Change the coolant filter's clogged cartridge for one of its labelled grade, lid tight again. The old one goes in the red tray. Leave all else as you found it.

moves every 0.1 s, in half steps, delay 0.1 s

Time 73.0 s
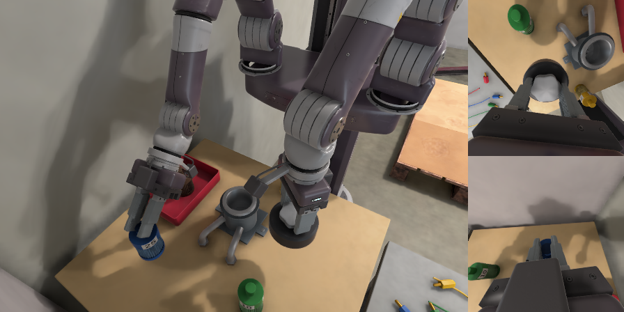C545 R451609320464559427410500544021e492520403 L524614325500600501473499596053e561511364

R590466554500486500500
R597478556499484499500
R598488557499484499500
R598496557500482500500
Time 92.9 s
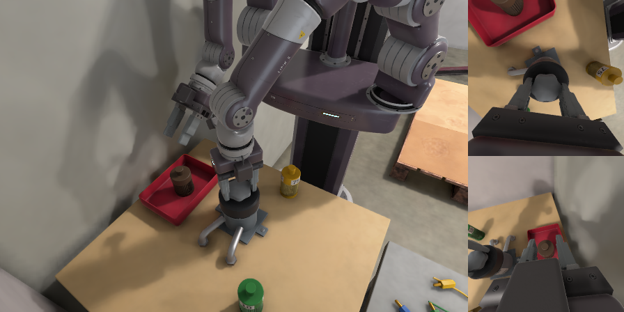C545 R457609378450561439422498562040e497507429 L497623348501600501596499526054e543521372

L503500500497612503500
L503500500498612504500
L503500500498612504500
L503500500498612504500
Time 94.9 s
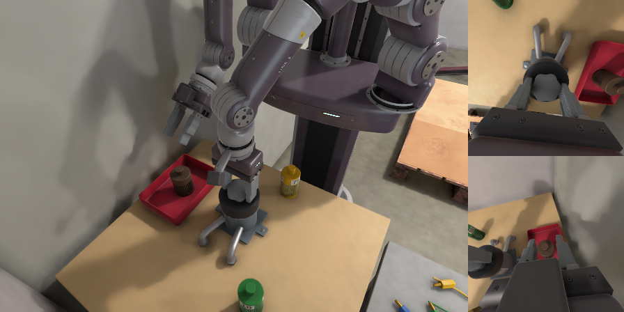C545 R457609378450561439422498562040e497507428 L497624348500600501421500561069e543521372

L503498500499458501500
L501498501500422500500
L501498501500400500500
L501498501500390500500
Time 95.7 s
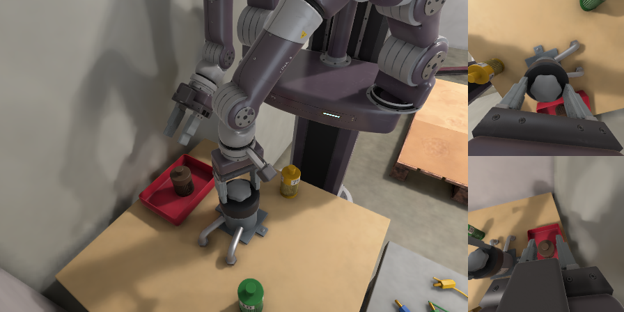C545 R457609378450561439422498562040e497507429 L497624348500600500421500439071e544521373

L503498500503388500500
L503498500501388501500
L503498500500388500500
L501498501501388499500
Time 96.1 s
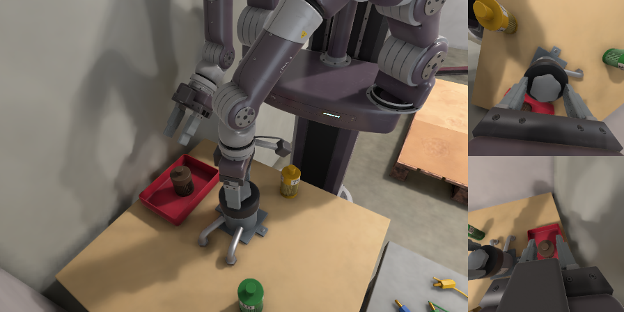C545 R457609378450561439422498562040e497507429 L498624348500600500492500400071e544520373

L501500501503388500500
L501500501501388501500
L503498500500394500500
L501498501500408500500
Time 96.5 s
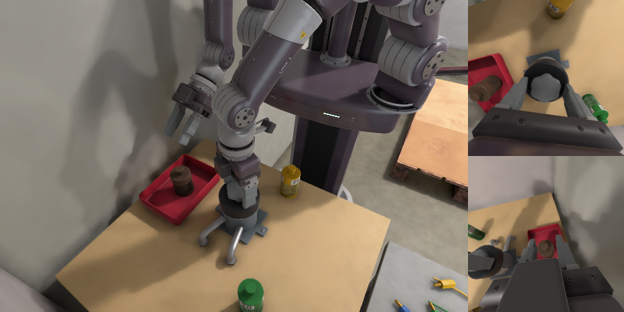C545 R457609378450561439422498562040e497507428 L497624348500600500561500421071e544521373

L501498501501444501500
L501498501501478501500
hold
hold
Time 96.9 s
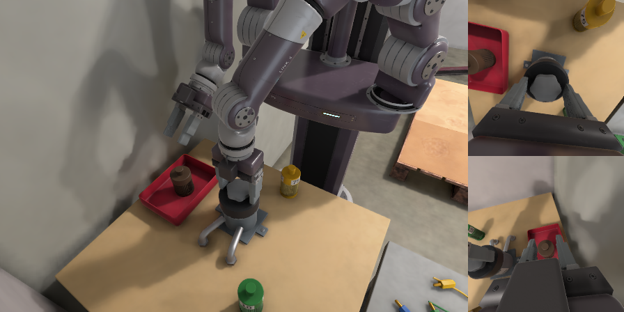C545 R457609378450561439422498562040e497507428 L497624348499600500584500446071e544521373

L503498500500502500460
L503498500500504500460
L503498500500506500460
L503498500499510499490
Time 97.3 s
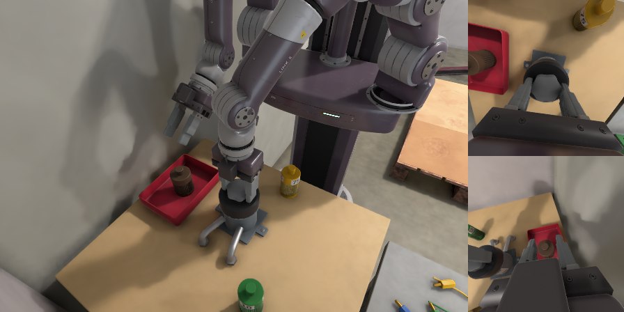C545 R457609378450561439422498562040e497507429 L497624348499600500583501444054e544521373

L503498500499524499490
L503498500499544499490
L503498500499572499500
L503498500497598500500
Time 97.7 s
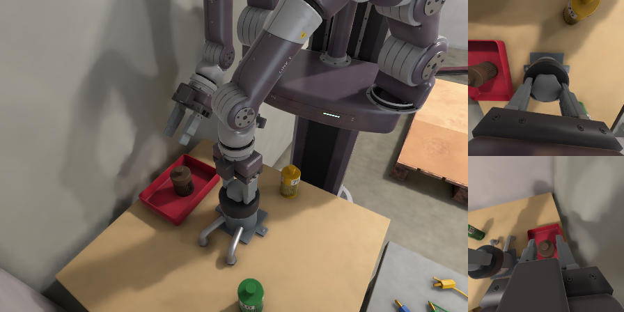C545 R457609378450561439422498562040e497507429 L497624348500600501561501420054e544521372

L503500500497610500500
L503500500497612500500
L503500500496612501500
L504500499496606501500
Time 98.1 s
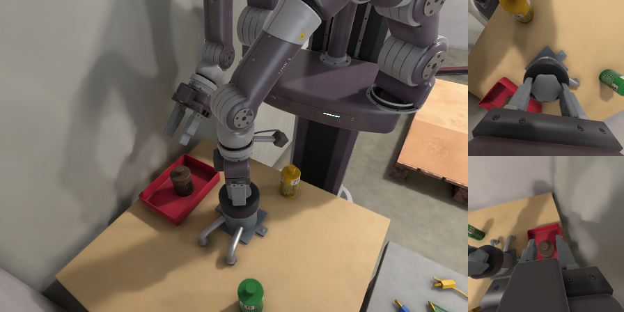C545 R457609378450561439422498562040e497507429 L497624348500600501492501400054e543521372

L504500499497582503500
L504500499497560503500
L503500500497558503500
L503500500497564503500
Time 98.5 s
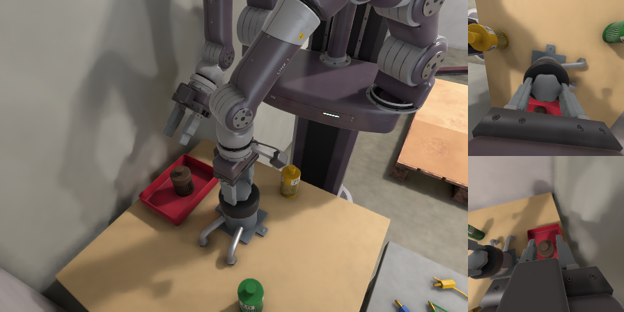C545 R457609378450561439422498562040e497507429 L497624348501600501434502425054e543521372

L503500500496560504500
L503500500496550504500
L503500500497540505500
L503498500497534505500
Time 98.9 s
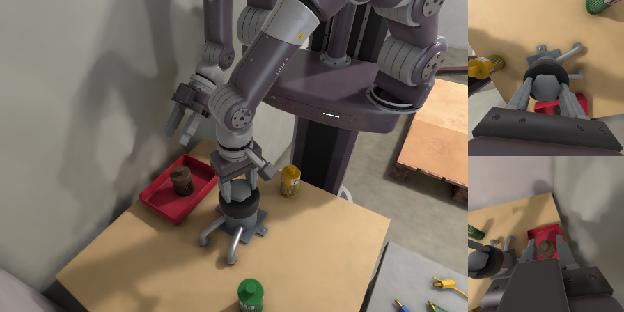C545 R457609378450561439422498562040e497507429 L497624348502600501410502456054e543521372

L503498500497528505500
L503498500497524505500
L503498500497520505500
L503498500497520505500
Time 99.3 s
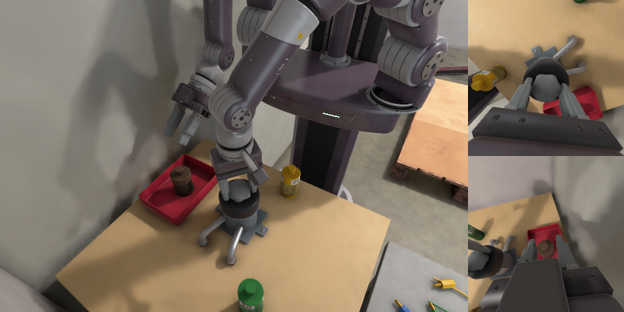C545 R457609378450561439422498562040e497507429 L497624348502600501404502472054e543521372

L503498500497522505500
L503498500497522505500
L503498500498522504500
L503498500498522504500
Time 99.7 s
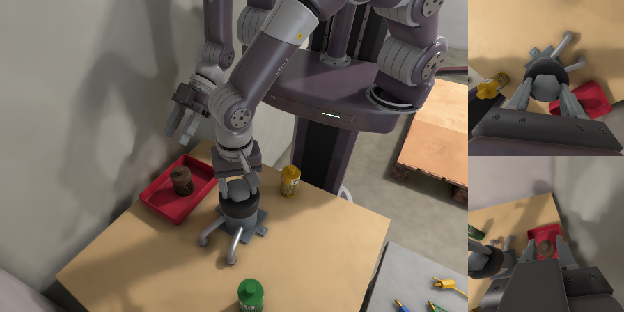C545 R457609378450561439422498562040e498507429 L497624348502600501401502486054e543521372

L503498500498522504500
L503498500498522504500
L503498500498522504500
L503498500500522506500
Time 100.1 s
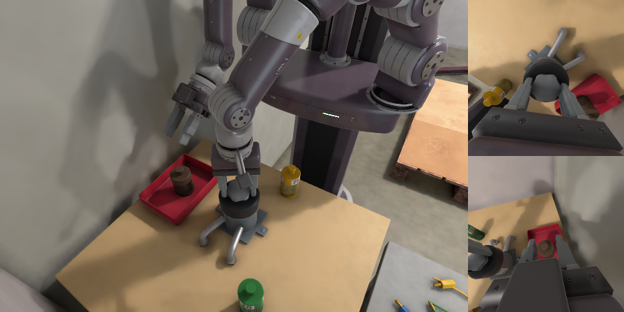C545 R457609378450561439422498562040e497507429 L497624348502600501400502502054e543521372

L503498500500522506500
L503498500498526504500
L504498502500494500500
hold
